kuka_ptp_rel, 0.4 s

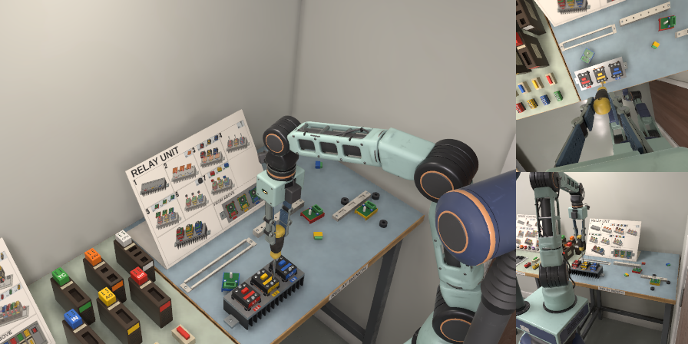R joints -33 12 -16 97 4 73 12, 446 154 276, -3 1 -100, 7 -100 -1, 31. Torso joints 366. Base. Camera -337 883 1382, 58 -49 -65, -62 -78 4

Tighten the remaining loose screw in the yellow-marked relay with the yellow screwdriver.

PTP_REL {A1 4.63, A2 0.05, A3 5.64, A4 -0.23, A5 -2.27, A6 0.20, A7 -43.44}
GRIP(22.1)
